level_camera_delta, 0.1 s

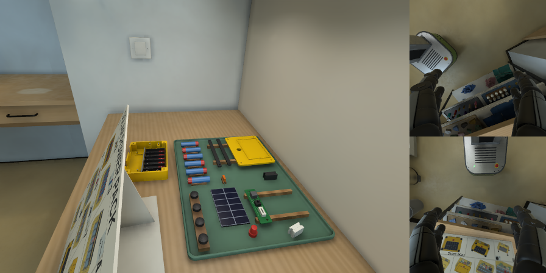R -459 227 94, 0 100 0, -44 0 90, 126, tips 18 -74 147, 18 74 147, -18 74 147, -18 -74 147. L -729 309 564, 1 100 0, 34 0 94, 126, tips 18 74 147, 18 -74 147, -18 -74 147, -18 74 147. Base. Camera 1237, 2 49 87, 100 -5 0

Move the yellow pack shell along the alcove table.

R500500499500500500500 L500499499500500500500 B503510486
